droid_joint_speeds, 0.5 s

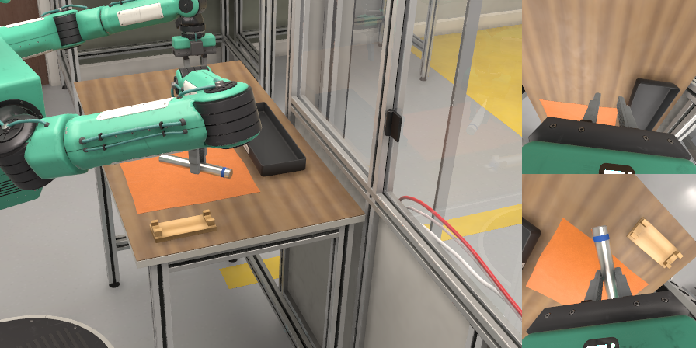R joints 115 44 -117 123 -80 73 -51, 475 -181 899, 1 -1 -100, -82 -57 0, 23. L joints 78 32 -65 82 87 -101 120, 667 163 927, -6 -19 -98, 95 -31 0, 31. Torso joints 536. Base. Camera -251 -1500 1826, 48 70 -53, 83 -56 2

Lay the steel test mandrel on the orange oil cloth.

[-0.03, -0.26, 0.02, -0.27, 0.10, -0.04, 0.62, 1.00, -0.03, -0.17, -0.06, -0.21, -0.10, 0.11, 0.03, 0.72, -0.001, 0.000, 0.000, 0.000]
